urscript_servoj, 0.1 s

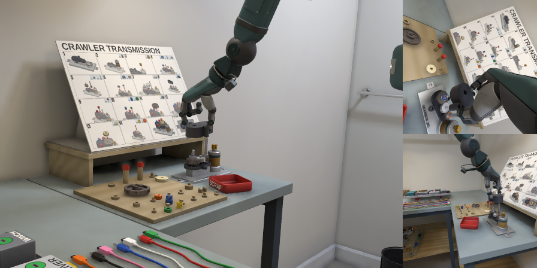R joints 12 51 106 -17 -25, 628 -117 145, 4 -27 -96, 99 14 0, 28, tips 15 17 124, 15 75 126, 6 45 62. Torso joints 852. Base. Camera 125 1036 336, 39 -91 -17, -92 -40 5
servoj([0.2020, 0.8843, 1.8570, -0.2951, -0.4394])
rq_move(181)
set_thumb([0.015, 0.017, 0.124])
set_index([0.015, 0.075, 0.126])
set_middle([0.006, 0.045, 0.062])
set_torso([0.852])
set_base([0.000, 0.000, 0.0000])

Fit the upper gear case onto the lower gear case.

servoj([0.2030, 0.9202, 1.8425, -0.3176, -0.4525])
rq_move(222)
set_thumb([0.016, 0.033, 0.122])
set_index([0.017, 0.059, 0.122])
set_middle([0.006, 0.045, 0.063])
set_base([0.000, 0.000, -0.0001])
